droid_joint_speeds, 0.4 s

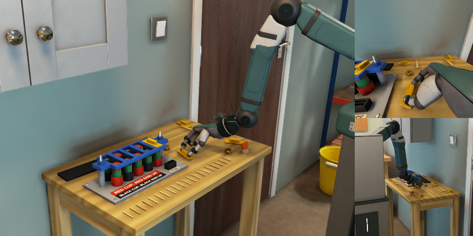R joints 68 55 117 -47 59, 314 -520 21, 66 -25 -71, -35 -94 0, 18, tips 16 24 124, 16 71 125, 7 43 65. Torso joints 657. Base. Camera 1309 296 628, -71 -61 -35, -66 75 2

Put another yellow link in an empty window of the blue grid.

[0.00, -0.57, 0.21, 0.38, -0.03, 0.96, 0.001, -0.005, 0.001, 0.000, 0.000, 0.000, 0.000, 0.002, 0.000, 0.000, 0.000, 0.000, 0.000]
